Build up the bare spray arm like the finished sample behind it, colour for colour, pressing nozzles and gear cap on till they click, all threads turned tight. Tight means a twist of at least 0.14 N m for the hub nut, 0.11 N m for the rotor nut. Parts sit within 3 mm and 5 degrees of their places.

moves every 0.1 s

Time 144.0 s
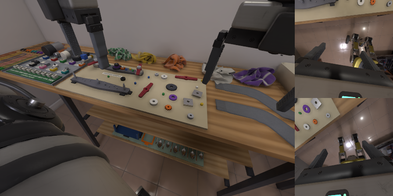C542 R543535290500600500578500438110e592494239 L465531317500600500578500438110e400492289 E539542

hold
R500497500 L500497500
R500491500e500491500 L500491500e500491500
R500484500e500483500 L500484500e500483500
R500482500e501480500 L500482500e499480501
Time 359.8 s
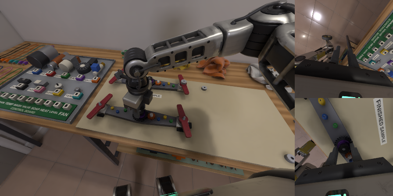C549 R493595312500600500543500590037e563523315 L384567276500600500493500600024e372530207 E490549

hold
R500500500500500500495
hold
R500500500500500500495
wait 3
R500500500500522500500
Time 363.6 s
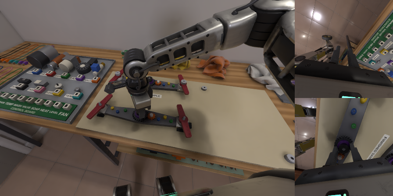C549 R493596312500600500466500594038e561517315 L384567276500600500493500600024e372530207 E490549

R500500500500496500500
R500500500500478500500
R500500500500459500500
R500500500500449500500
R500500500500446500500
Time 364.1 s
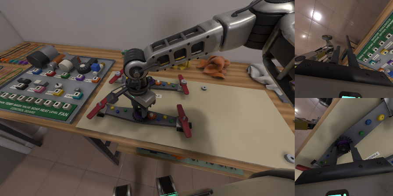C549 R493596312500600500419500559038e562518315 L384567276500600500493500600024e372530207 E490549

R500500500500446500500
R500500500500446500500e501501500
R500500500500446500500
R500500500500446500500
R500500500500447500500
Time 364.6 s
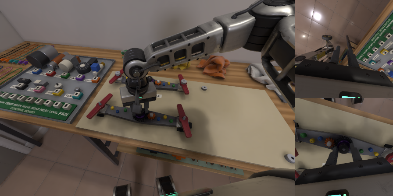C549 R493595312500600500406500465038e562520315 L384567276500600500493500600024e372530207 E490549

R500500500500447500500
R500500500500446500500e500500500
R500500500500446500500
R500500500500447500500
R500500500500447500500
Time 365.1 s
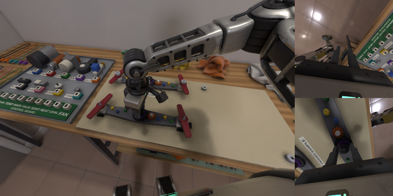C549 R493596312500600500476500403038e562521315 L384567276500600500493500600024e372530207 E490549

R500500500500446500500
R500500500500446500500
R500500500500446500500e501500500
R500500500500446500500
R500500500500446500500
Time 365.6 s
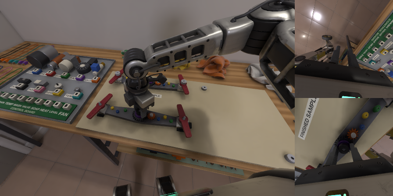C549 R493596312500600500568500427038e563522315 L384567276500600500493500600024e372530207 E490549

R500500500500447500500
R500500500500447500500
R500500500500446500500e501500500
R500500500500446500500
R500500500500450500500
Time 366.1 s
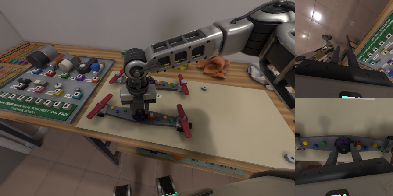C549 R493596312500600500599500515038e563523315 L384567276500600500493500600024e372530207 E490549

R500500500500468500500
hold
hold
R500500500500500500495
hold
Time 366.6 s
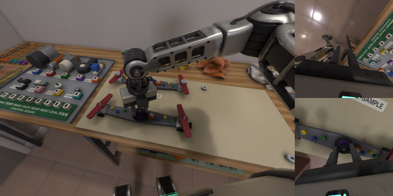C549 R493596312500600500594500534033e563523315 L384567276500600500493500600024e372530207 E490549

R500500500500500500495
R500500500500500500495
R500500500500500500495
hold
hold
R500500500500500500495
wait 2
R500500500500523500500
R500500500500546500500e499497500
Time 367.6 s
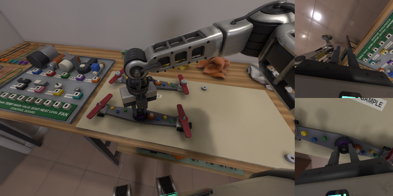C549 R493596312500600500597500522028e563523315 L384567276500600500493500600024e372530207 E490549

R500500500500555500500
R500500500500556500500
R500500500500556500500e499498500
R500500500500556500505
R500500500500556500500
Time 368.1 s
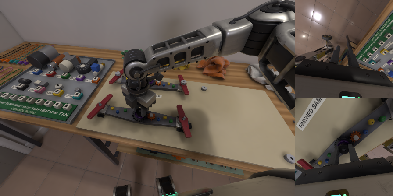C549 R493596312500600500570500429028e563522315 L384568276500600500493500600024e372530207 E490549

R500500500500556500500e498496499
R500500500500556500500
R500500500500556500500
R500500500500556500500
R500500500500556500500
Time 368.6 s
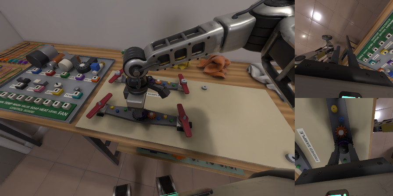C549 R493595312500600500476500403028e562520315 L384566276500600500493500600024e372530207 E490549

R500500500500556500500
R500500500500556500500
R500500500500556500500e499495500
R500500500500557500500
R500500500500557500500
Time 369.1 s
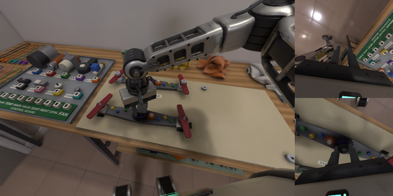C549 R493596312500600500405500469030e562520315 L384567276500600500493500600024e372530207 E490549

R500500500500554500505
R500500500500535500505
R500500500500514500500
R500500500500503500505
hold
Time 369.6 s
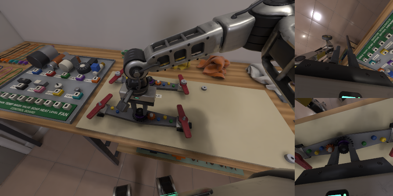C549 R493596312500600500402500520029e562519315 L384567276500600500493500600024e372530207 E490549

R500500500500500500505
hold
hold
hold
R500500500500500500513
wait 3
R501497501
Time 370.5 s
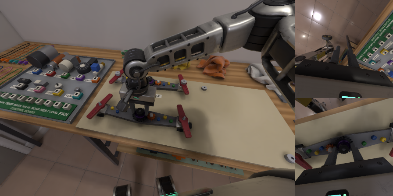C549 R493596312500600500402500520042e562519315 L384567276500600500493500600024e372530207 E490549

R502492501
R509487505
R521486511
R534489517
R542494522500499500500e540495489
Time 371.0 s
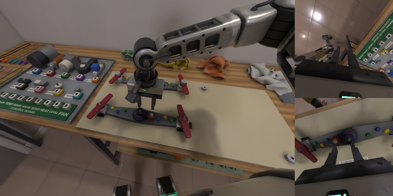C549 R501590316500600500402500520042e571517313 L384567276500600500493500600024e372530207 E490549

R546498524
R547500524
R548500524
R548500525
R547500525
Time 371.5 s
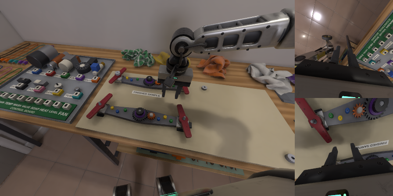C549 R526589329500600500402500519042e592517305 L384567276500600500493500600024e372530207 E490549

R547500524
R547500524e525502482
R547501524e520501484
R547500524
R547500524500499499500
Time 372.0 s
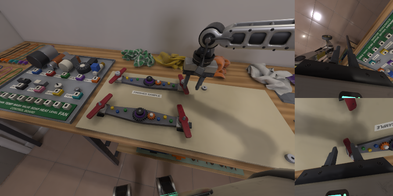C549 R552589342500600500402500519042e605520296 L384567276500600500493500600024e372530207 E490549

R545501523
R542503522
R536505519
R528509514
R517511509
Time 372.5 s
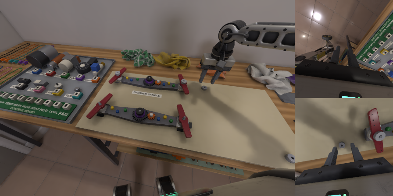C549 R572592352500600499402500518042e609523292 L383567276500600500493500600024e372530207 E490549

R508510504
R502506502
R500503500
hold
hold
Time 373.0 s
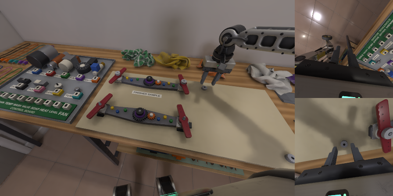C549 R574595353500600500402500518042e609524292 L384567276500600500493500600024e372530207 E490549

hold
hold
R500505501
R500511502
R500518502
R499520501
